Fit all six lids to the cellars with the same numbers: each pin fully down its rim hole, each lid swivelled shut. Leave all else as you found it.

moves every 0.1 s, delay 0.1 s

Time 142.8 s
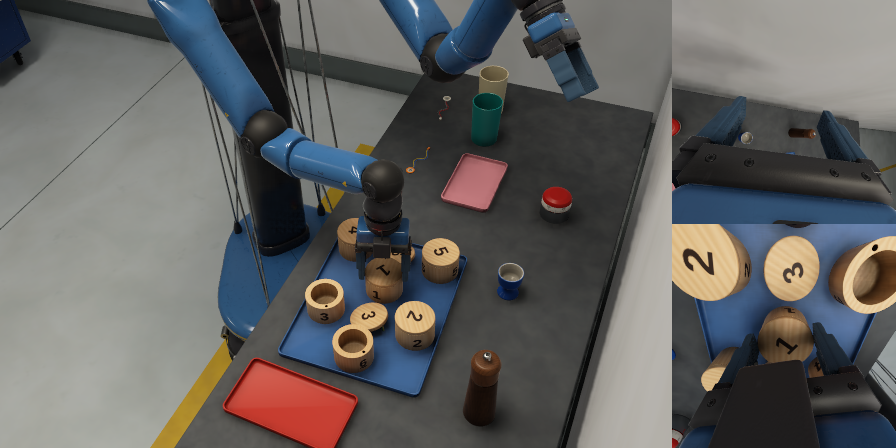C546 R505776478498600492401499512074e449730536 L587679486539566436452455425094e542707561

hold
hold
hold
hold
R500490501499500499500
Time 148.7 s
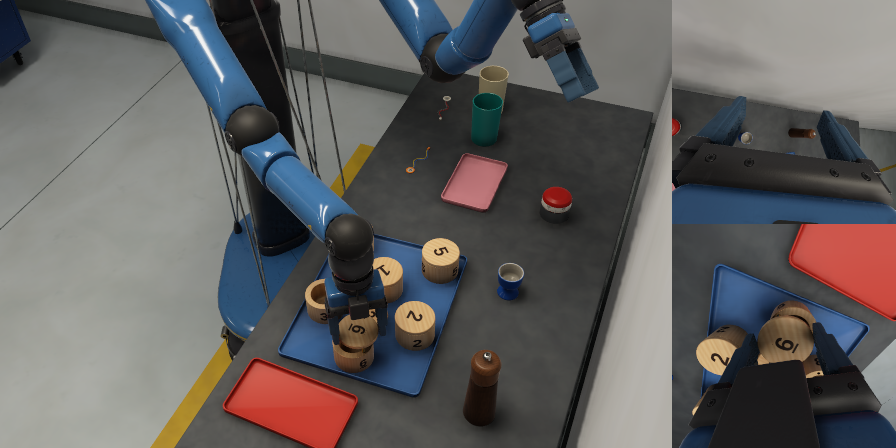C546 R492771440502600491401500483074e448709512 L587679486539566436452455425094e542707561

hold
hold
hold
R500500501
hold
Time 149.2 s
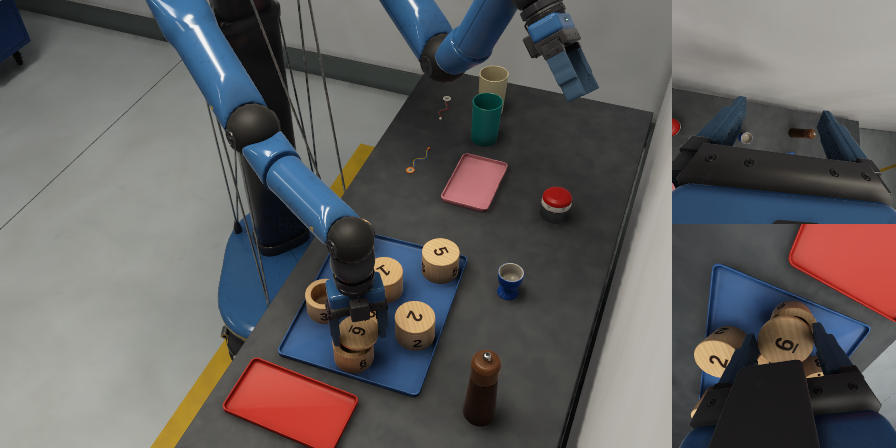C546 R493772440501600491401500483074e448708511 L587679486539566436452455425094e542707561

R500503500
R500506500501500500500
R500507500501499500500
R499506500500497500500
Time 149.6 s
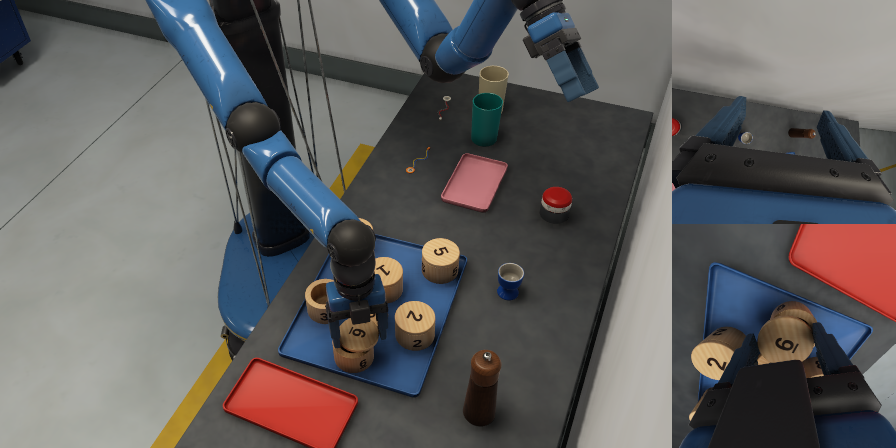C546 R493774440501600492401500483074e448707511 L587679486539566436452455425094e542707561

R498503499500491500500
R497500499500486500500
R497499499500484500500
R497500499500483500500
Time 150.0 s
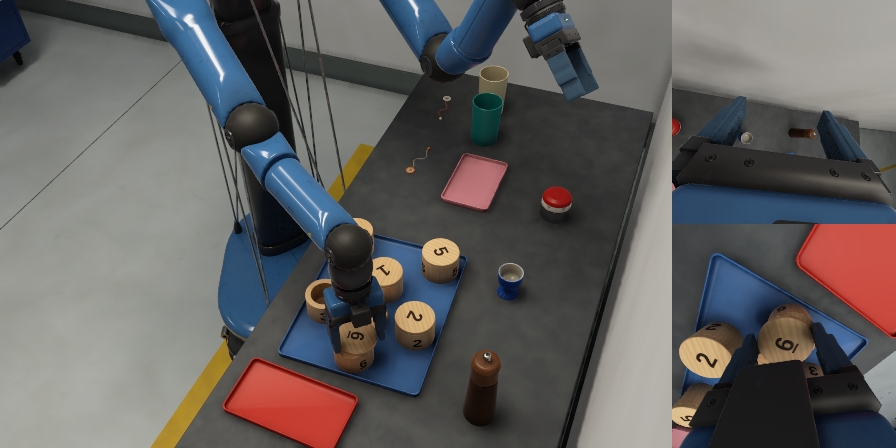C546 R492775439502600492405500467074e448707511 L587679486539566436452455425094e542707561

R497500499500485500500
R497500499500488500500
R498501499500493500500
R499501500500497500510
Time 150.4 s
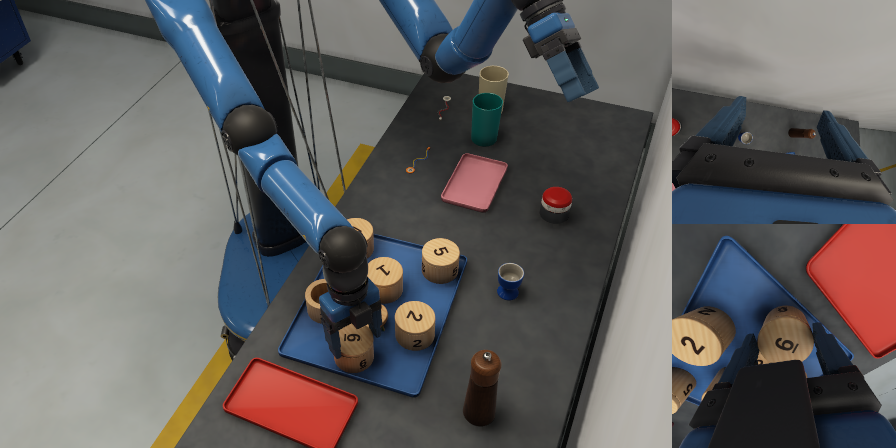C546 R491776439504600493414500448074e447707510 L588679486539566436452455425094e542707561

R500500500
hold
hold
hold
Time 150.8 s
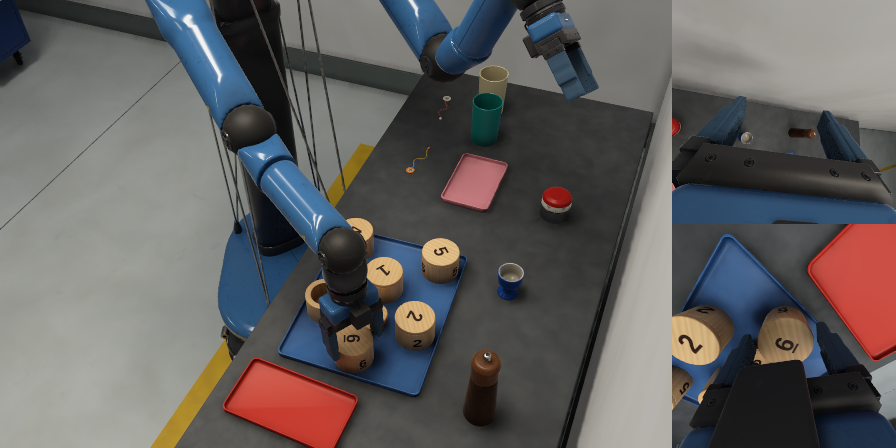C546 R491776438504600493415500447084e447707510 L587679486539566436452455425094e542707561

hold
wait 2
R500491501499500499500
R501484501498501498500
R502487503494501495500
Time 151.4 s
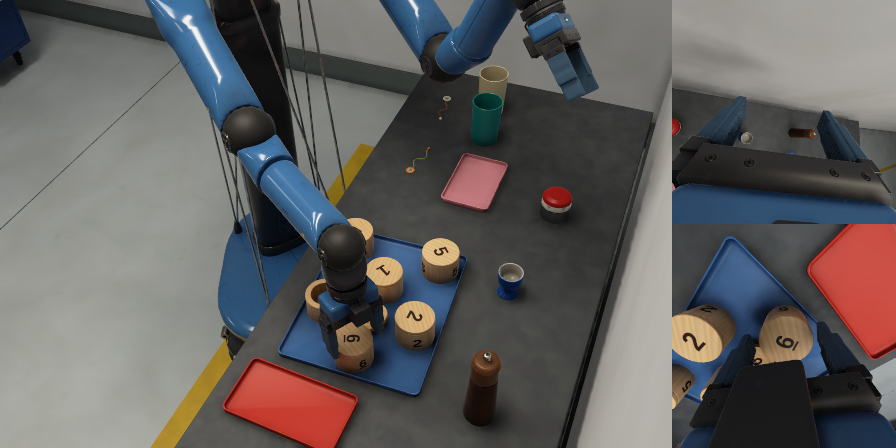C546 R491774439505600492415500447084e446709511 L588679486539566436452455425094e542707561

R503493507489502492500
R503496509487503491500
R504495512486503489500
R505496520484505486500
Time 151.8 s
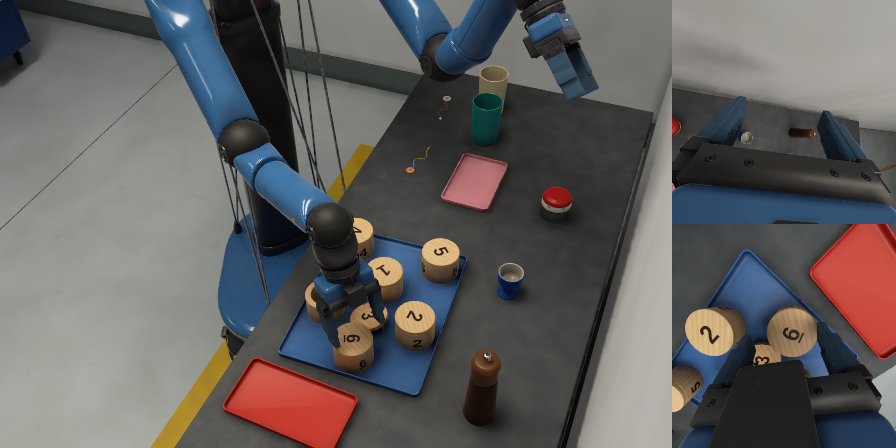C546 R492770441516596476413502450084e441723521 L587679486539566436452455425094e542707561

R506497529485507485500
R505500538497508491500
R503504541509508498500
R503505531512506502500
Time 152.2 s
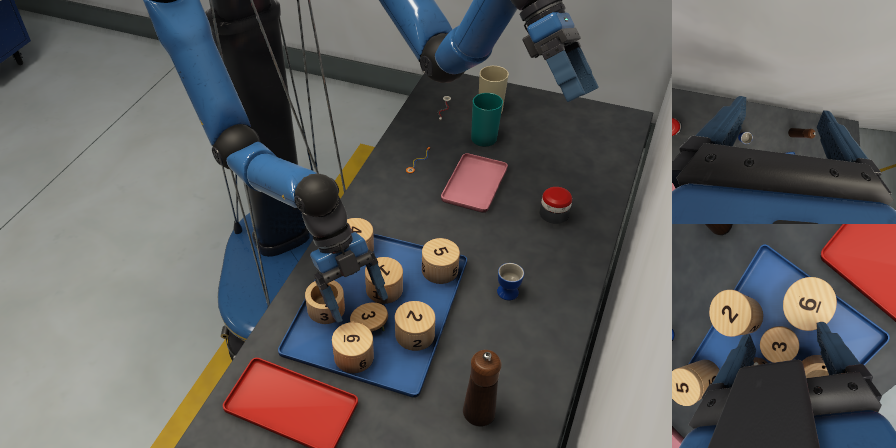C546 R494769456528589463409511459084e433739538 L587679486539566436452455425094e542707561

R501505518510503504500
R501502508506501503500
hold
R499500500501500500500
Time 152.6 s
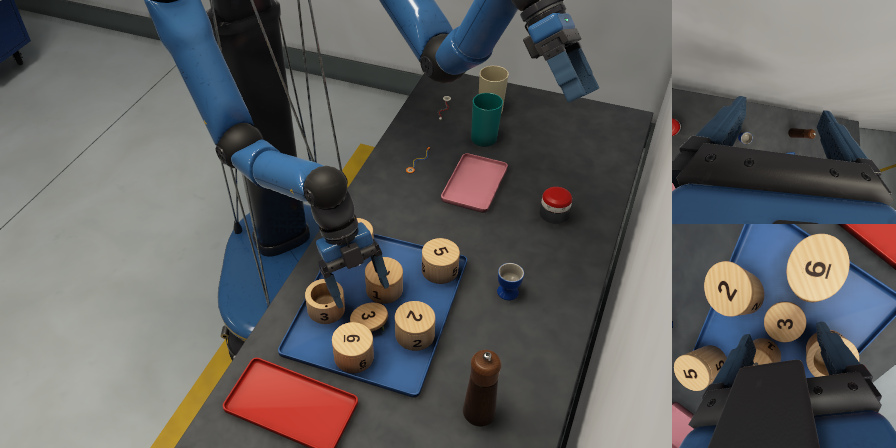C546 R495771463523593472407512465084e434739539 L588679486539566436452455425094e542707561

hold
R500501500
R502507498
R504515495
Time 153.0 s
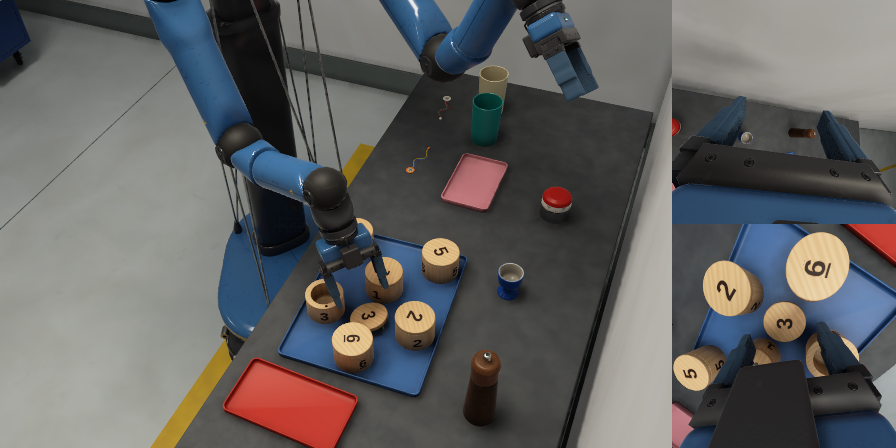C546 R495771463523594473407512465084e435739539 L587679486539566436452455425094e542707561

R505522493
R506526492
R506524493
R504518495
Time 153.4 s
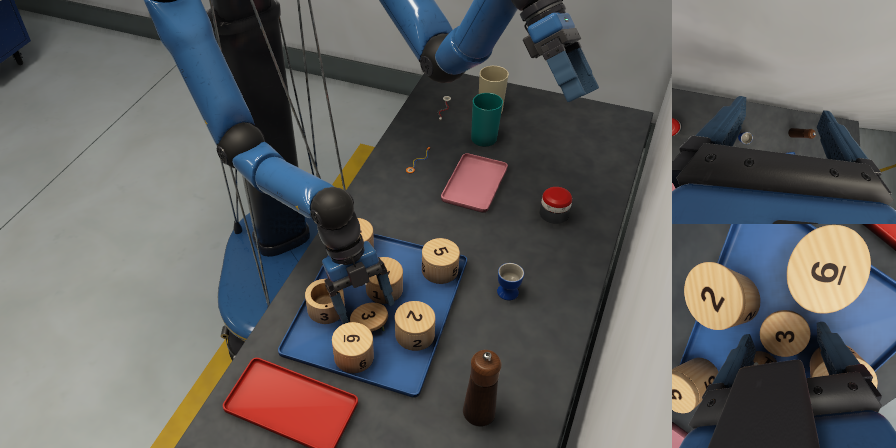C546 R497780460523594473407512465084e435738538 L587679486539566436452455425094e542707561

R502510498
hold
hold
R500499500500500500479
hold
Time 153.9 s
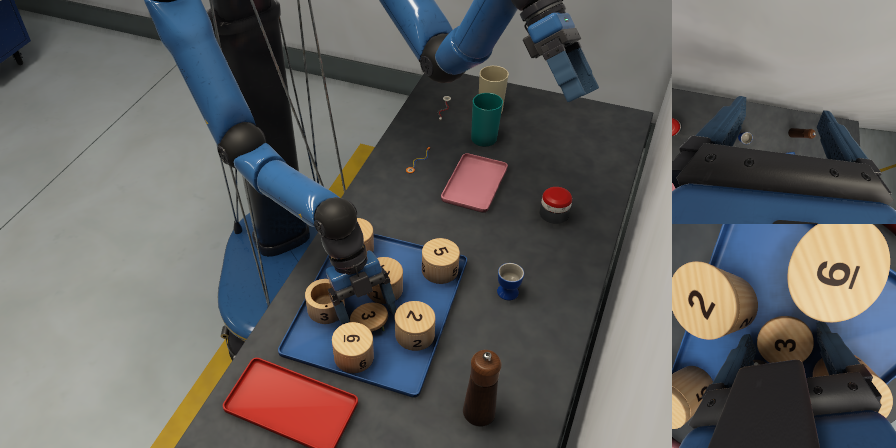C546 R498785458523594473407512465084e436737537 L587679486539566436452455425094e542707561

hold
hold
hold
hold
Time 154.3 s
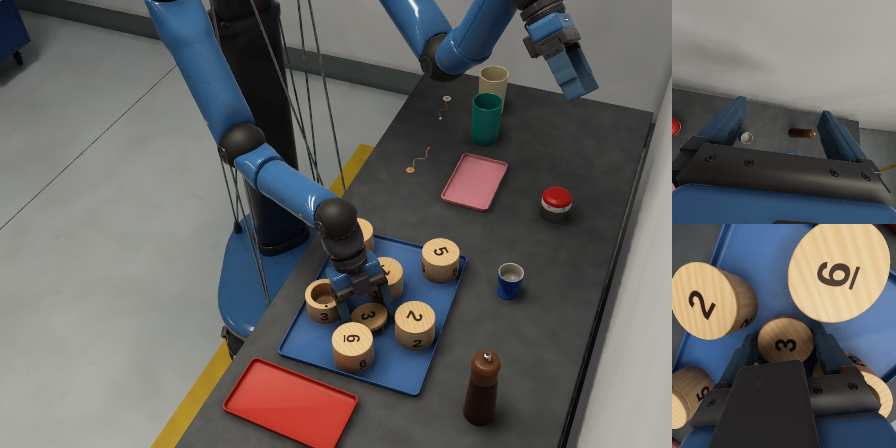C546 R498785458523594473407512465074e436737537 L587679486539566436452455425094e542707561

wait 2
R499489500
R499477501
R494465502502502501500
R486460505504505502500
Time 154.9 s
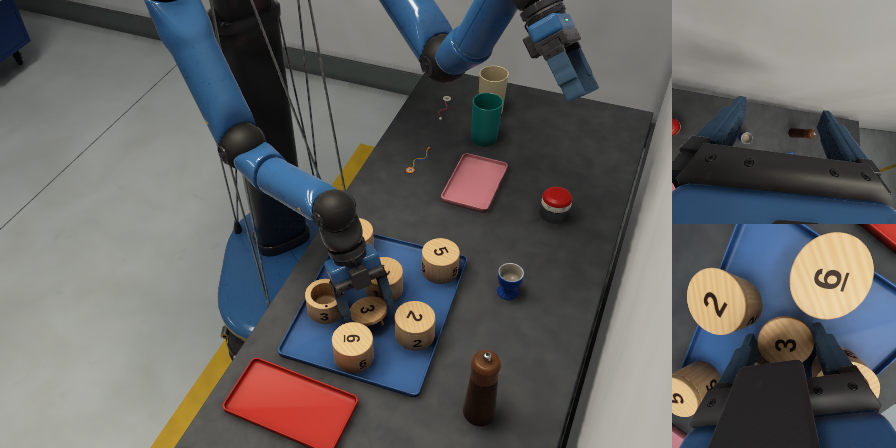C546 R498780458523594473407512465074e436737537 L588679486539566436452455425094e542707561

R475472508507509504500
R465489511510513507500
R460496512510515508500
R461499512510514508500
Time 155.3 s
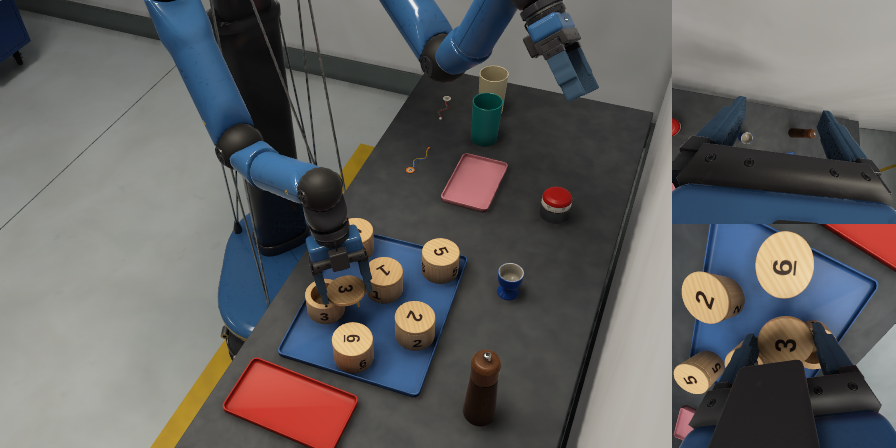C546 R488769461514597480403509478074e435736535 L588679486539566436452455425094e542707561

R470504510508511507500
R480507507505508505500
R489505504502504503500
hold
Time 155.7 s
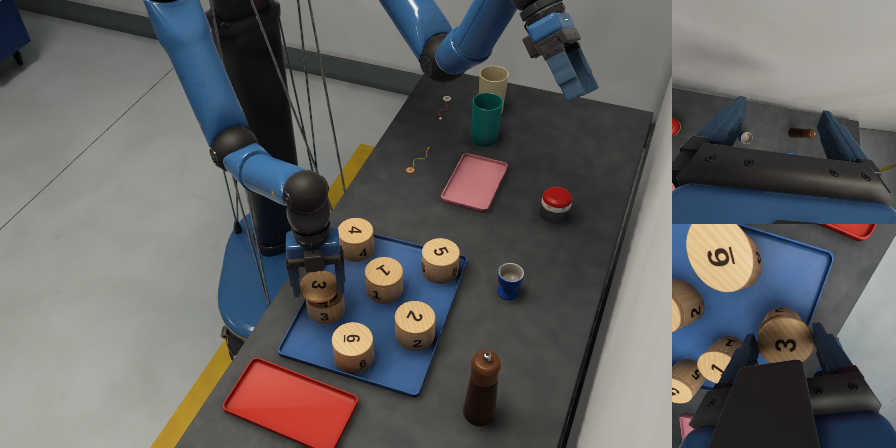C546 R474770465502599489400501496074e432737535 L587679486539566436452455425094e542707561

hold
hold
R500501500501500500500
R500503500501500501500
R500504500
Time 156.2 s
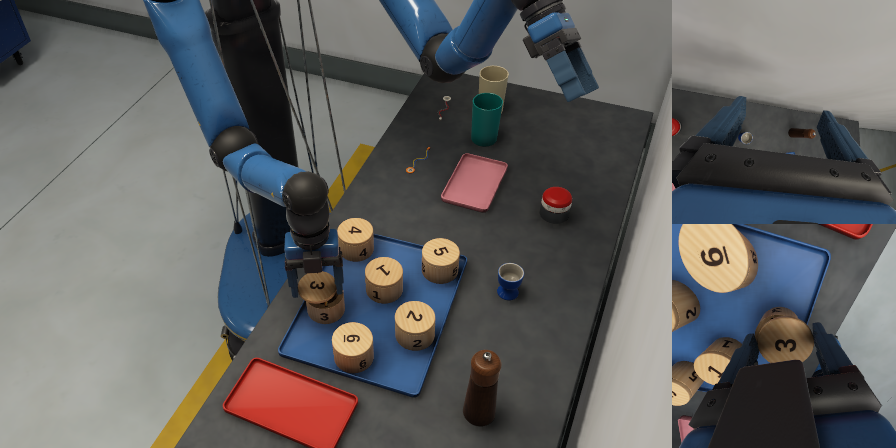C546 R473771466500600490400500496074e432737535 L587679486539566436452455425094e542707561

R500504500
R500503500
hold
hold
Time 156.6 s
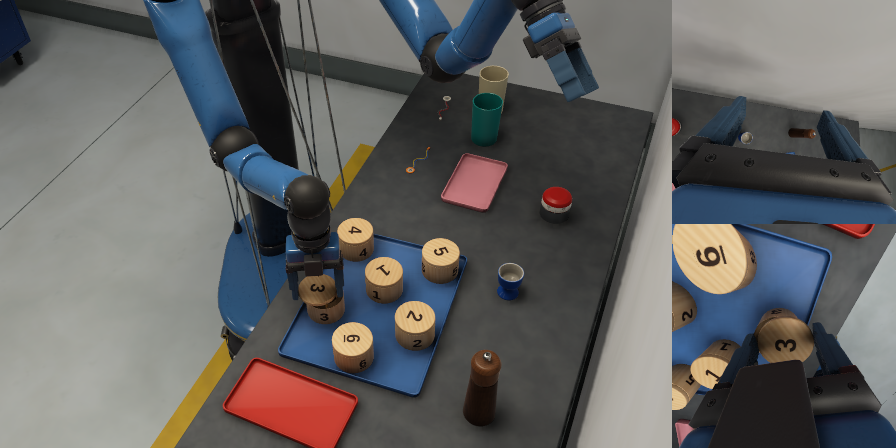C546 R474772465500600490400499496074e432737535 L587679486539566436452455425094e542707561

hold
R500503500
R500506500501500500500
R500507501501501499500
R500505501500504499500
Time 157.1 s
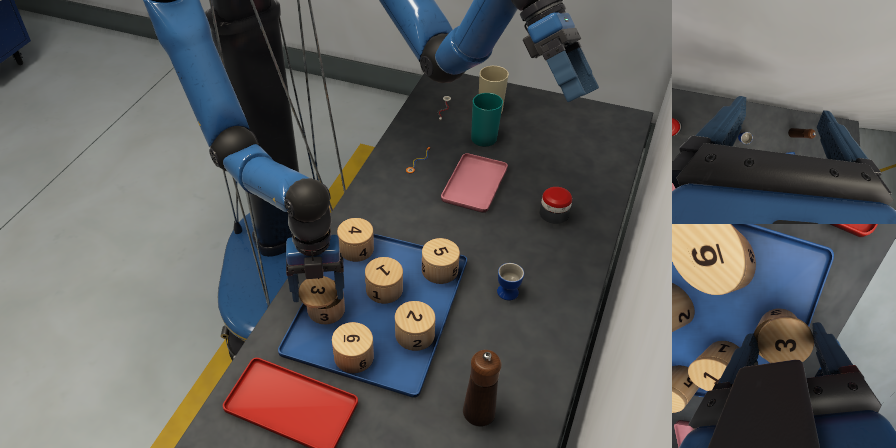C546 R474774465500600491400499496074e432738535 L587679486539566436452455425094e542707561

R501503501500509500500
R502501501500514500500
R503499502500517500500
R503499502500517500500
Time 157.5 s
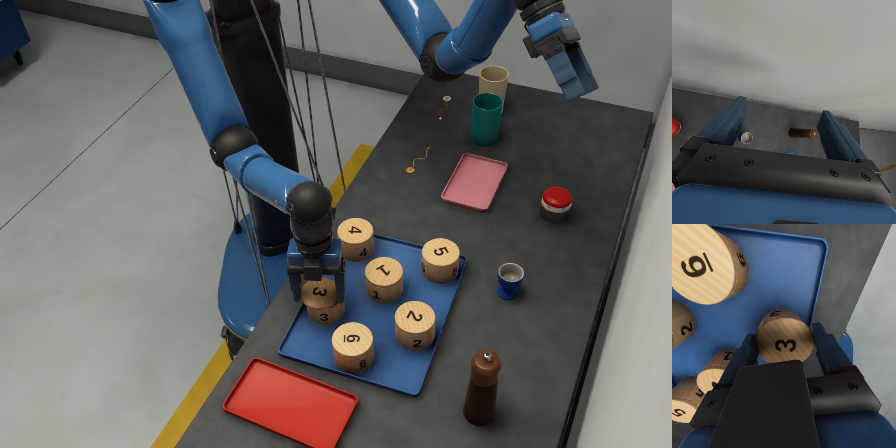C546 R474775466499600491401500513074e432738536 L587679486539566436452455425094e542707561

R503500502500514500500
R503500501500512500500
R502500501500507500500
R500501500500503500510
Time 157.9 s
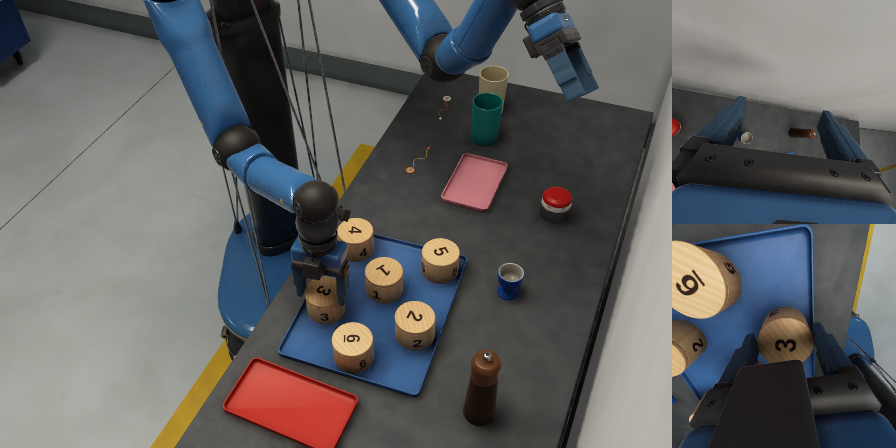C546 R476775466497600492406500533074e434737535 L587679486539566436452455425094e542707561

hold
hold
hold
hold
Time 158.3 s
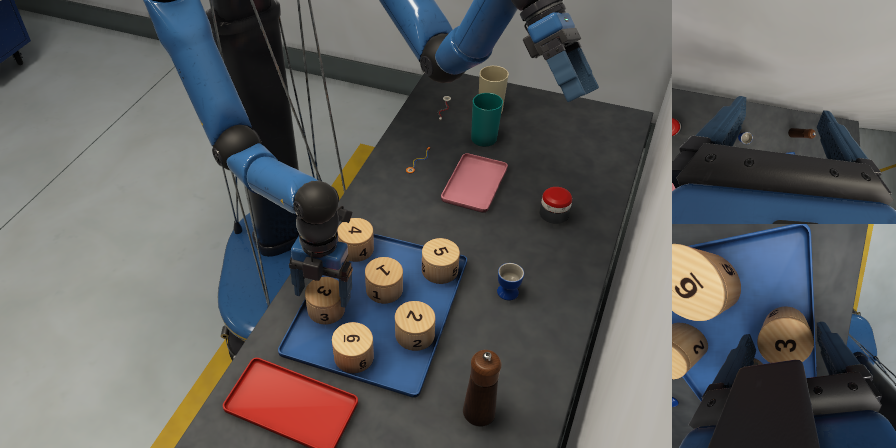C546 R475776466497600492406500535084e434737535 L587679486539566436452455425094e542707561

hold
R500491500500500500510
R500483501499500499500
R499477502495500496500
R498476503491499493500
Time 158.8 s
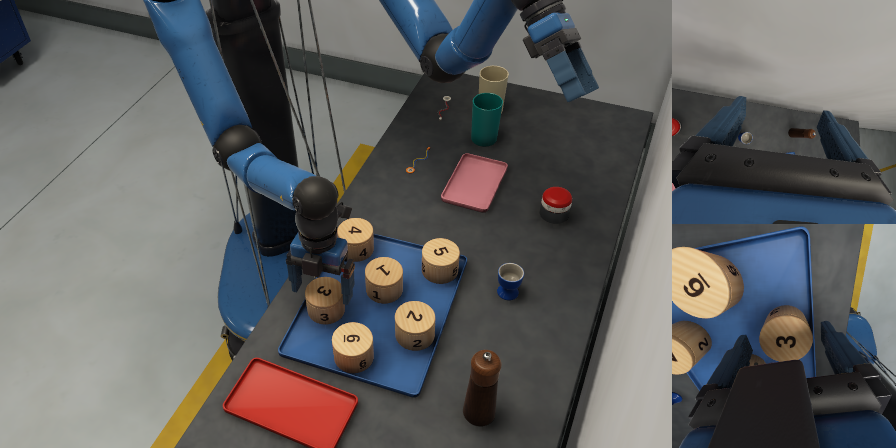C546 R476772466498600491406501535094e434737535 L588679486539566436452455425094e542707561

R498479504488499491500
R498483505486499490500
R497484505486499489500
R497484505487500489500
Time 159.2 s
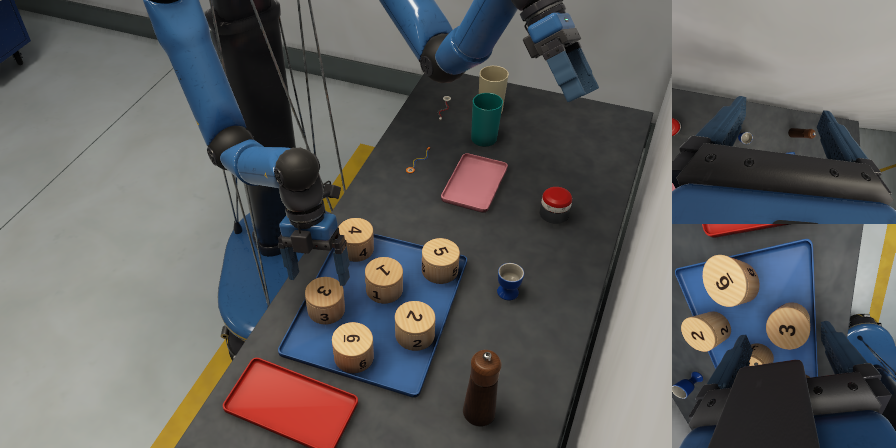C546 R475763468511596474407519532094e429742543 L587679486539566436452455425094e542707561

R498485505487500490500
R498485505486499490500
R498484505486499489500
R497483505486499489500
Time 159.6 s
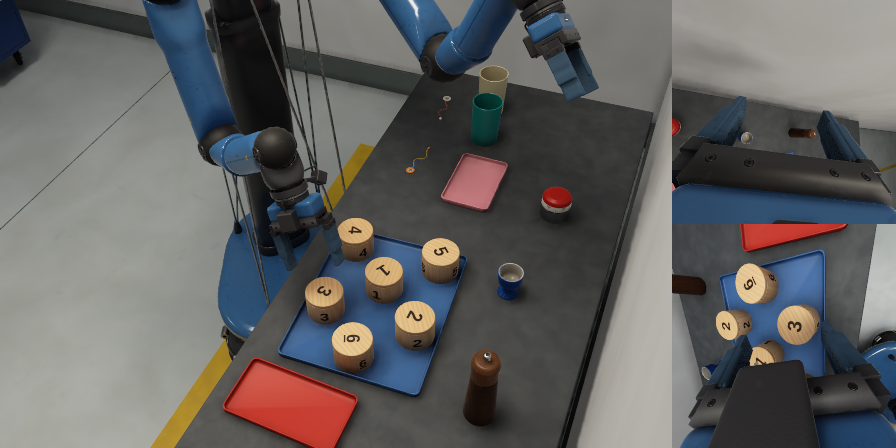C546 R474757470524587458411537526094e421748553 L587679486539566436452455425094e542707561

R497485504488500491500
R498489503491500494500
R499494502495500497500
hold
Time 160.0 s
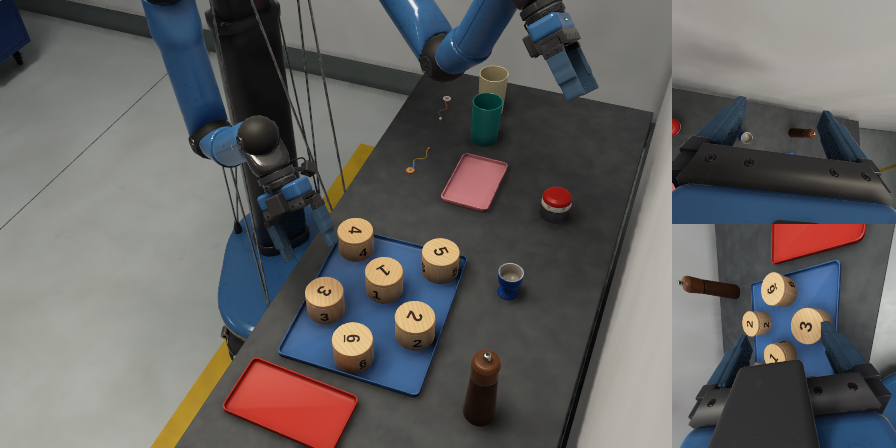C546 R472749472537572441418555516094e414751563 L587679486539566436452455425094e542707561

hold
hold
hold
hold
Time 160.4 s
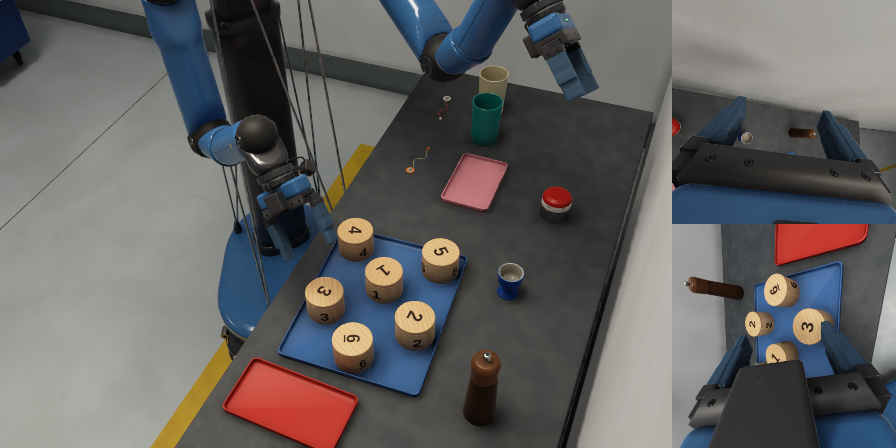C546 R472749472538571440419556515094e414751564 L588679486539566436452455425094e542707561

hold
hold
hold
hold
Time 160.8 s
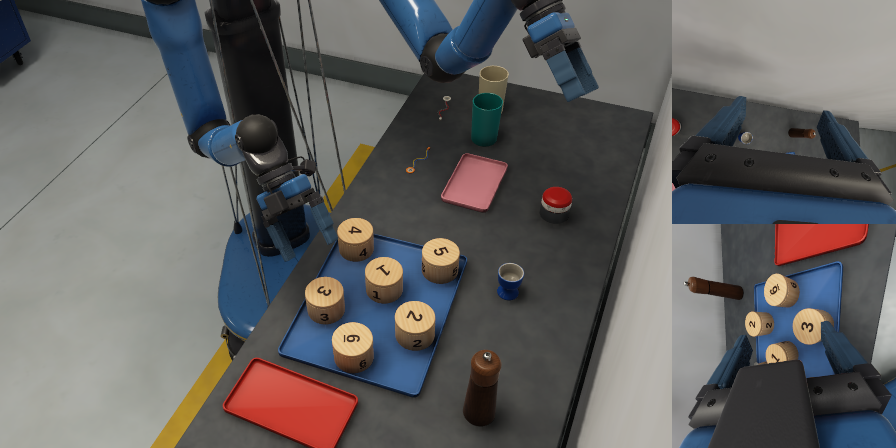C546 R472749472538571440419556515094e414751564 L587679486539566436452455425094e542707561

hold
hold
hold
hold
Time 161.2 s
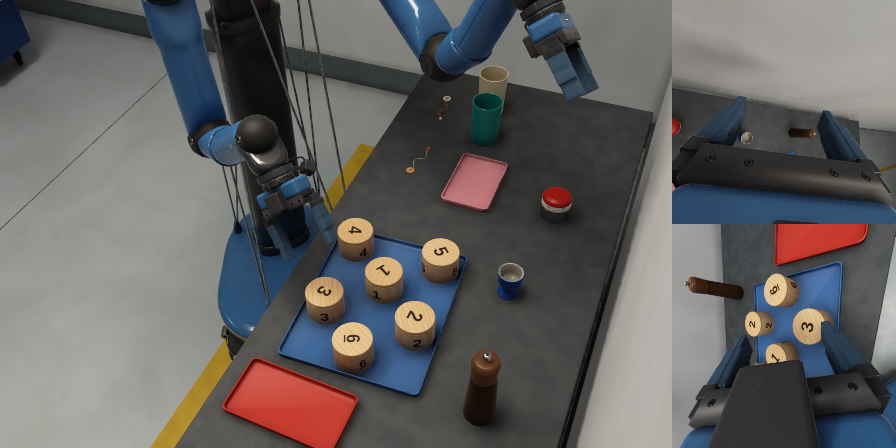C546 R472749472538571440418556515094e414751564 L587679486539566436452455425094e542707561

done
